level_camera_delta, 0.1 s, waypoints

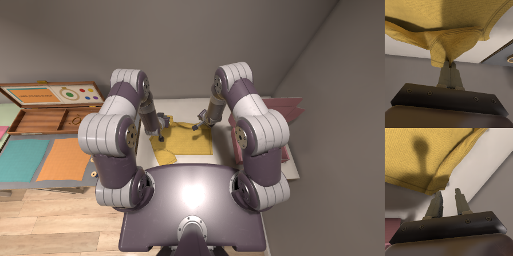R 66 775 464, -13 89 43, -71 -39 58, 32. L -165 754 470, 4 71 70, -100 -3 8, 4. Base. Head 0 62. Camera 1643, 0 88 47, 100 0 0

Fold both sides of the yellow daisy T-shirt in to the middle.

R500502509489515503500 L501496514499500501497 B500500500 E500499
